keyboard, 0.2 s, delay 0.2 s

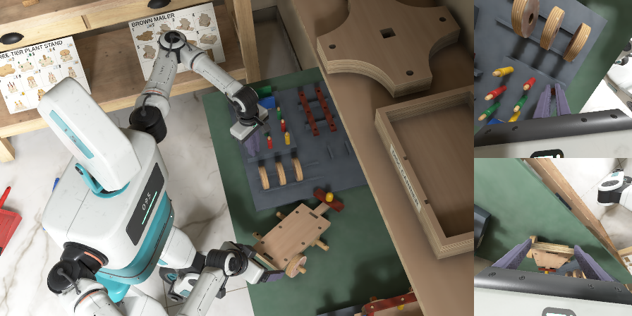R -109 1501 696, 35 86 38, -74 0 67, 110. L -133 1539 1116, 0 100 1, -68 0 -74, 12. Base. Camera 1587, -10 81 57, 99 12 0

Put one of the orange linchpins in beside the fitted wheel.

R> x10 L> r21 s1 x12
